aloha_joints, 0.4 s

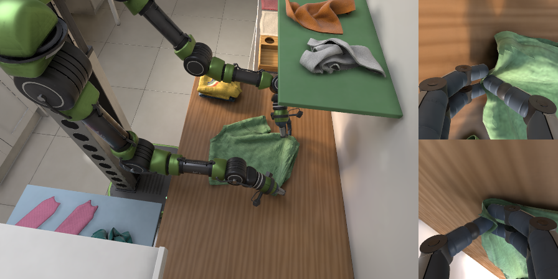R joints 0 9 85 -16 -26 -139, 692 -207 825, 52 19 -83, -81 42 -41, 0, tips 0 -3 141, 12 8 145, -12 7 145. L joints -5 34 53 52 -73 64, 737 58 826, 41 -20 -89, -21 -97 12, 0, tips 0 3 141, 12 -8 145, -12 -7 145. Torso joints 626. Base. Camera 478 -573 1766, -7 51 -86, 99 14 0
[-0.086, 0.589, 0.918, 0.912, -1.280, 1.119, 0.00, 0.000, 0.003, 0.141, 0.012, -0.008, 0.145, -0.012, -0.007, 0.145, -0.001, 0.149, 1.477, -0.280, -0.460, -2.424, 0.00, 0.000, -0.003, 0.141, 0.012, 0.008, 0.145, -0.012, 0.007, 0.145, 0.626, 0.000, 0.000, 0.000]

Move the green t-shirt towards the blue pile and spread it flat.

[-0.080, 0.590, 0.918, 0.916, -1.287, 1.113, 0.00, 0.000, -0.004, 0.138, 0.012, 0.002, 0.141, -0.012, 0.001, 0.141, 0.002, 0.155, 1.472, -0.275, -0.460, -2.430, 0.00, 0.000, 0.003, 0.138, 0.012, -0.001, 0.141, -0.012, -0.002, 0.141, 0.626, 0.000, 0.000, 0.000]
